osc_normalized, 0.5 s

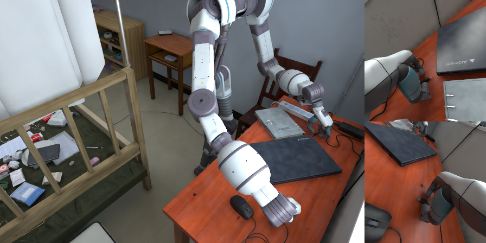R 694 -520 414, 0 0 -100, 30 95 0, 14, tips 24 34 134, 26 82 135, 8 54 92. L 610 98 415, 0 1 -100, -99 15 0, 13, tips 24 -35 133, 26 -82 135, 9 -54 92. Base. Camera 728 -1124 1323, -53 55 -64, 72 69 -1

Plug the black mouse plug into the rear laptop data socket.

[-0.003, 0.002, -0.037, 0.000, 0.000, 0.000, 0.76, 0.000, 0.000, 0.000, 0.000, 0.000, 0.000, 0.000, 0.000, 0.000, 0.000, -0.004, -0.039, 0.000, 0.000, 0.000, 0.84, 0.000, -0.016, -0.002, 0.002, 0.018, -0.002, -0.006, 0.000, 0.003, 0.000, 0.000, 0.000]
